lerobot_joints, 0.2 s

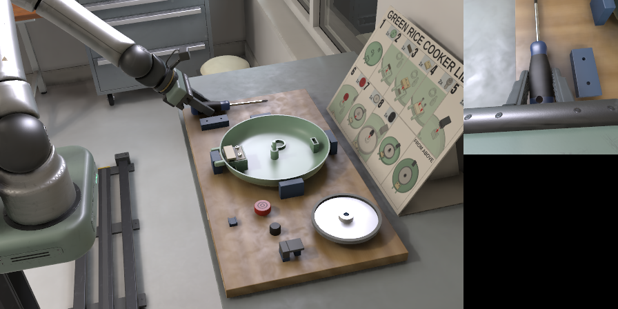R joints -104 48 -68 135 -42 -11 99, 437 260 42, 70 1 -71, 2 -100 0, 33. Torso joints 486. Camera 349 -932 778, 9 79 -60, 98 -17 -7
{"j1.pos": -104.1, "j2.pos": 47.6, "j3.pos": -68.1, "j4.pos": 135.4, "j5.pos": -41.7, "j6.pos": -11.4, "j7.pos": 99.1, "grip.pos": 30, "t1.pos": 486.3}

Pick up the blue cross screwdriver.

{"j1.pos": -105.0, "j2.pos": 48.0, "j3.pos": -68.6, "j4.pos": 136.1, "j5.pos": -41.2, "j6.pos": -12.2, "j7.pos": 98.8, "grip.pos": 39, "t1.pos": 486.3}
